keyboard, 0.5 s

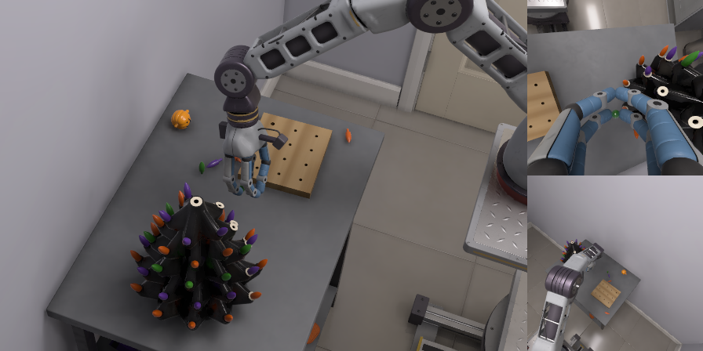R 34 1380 1030, 11 93 -34, -49 -24 -83, 0, tips 18 -6 146, 18 7 146, -18 13 147, -18 -12 147. Camera 1545, 4 79 61, 100 -4 0

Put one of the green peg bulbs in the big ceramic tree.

> d13 r33 s23 i8 q37 j7
